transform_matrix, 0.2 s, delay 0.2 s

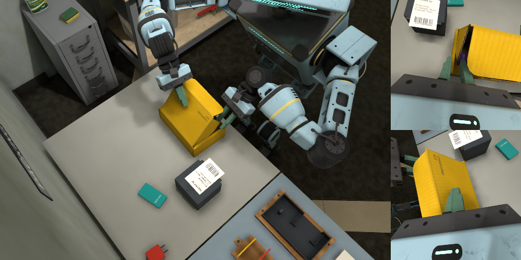R 551 -23 170, 10 62 -78, 99 -16 0, 0. L 488 101 114, 70 -7 -71, -11 -99 -1, 20. Base. Camera 931 468 1116, -31 -36 -88, -75 66 0
right matrix: 0.124 0.987 0.101 0.551 0.772 -0.160 0.615 -0.023 0.623 0.002 -0.782 0.170; gripper: 0.000
left matrix: 0.707 -0.110 0.698 0.488 -0.087 -0.994 -0.069 0.101 0.701 -0.012 -0.713 0.114; gripper: 0.020
base: 0.000 0.000 0.000

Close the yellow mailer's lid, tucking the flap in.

right matrix: 0.126 0.987 0.100 0.551 0.774 -0.161 0.612 -0.023 0.620 0.000 -0.784 0.168
left matrix: 0.661 -0.392 0.640 0.465 -0.290 -0.920 -0.264 0.117 0.692 -0.011 -0.722 0.133
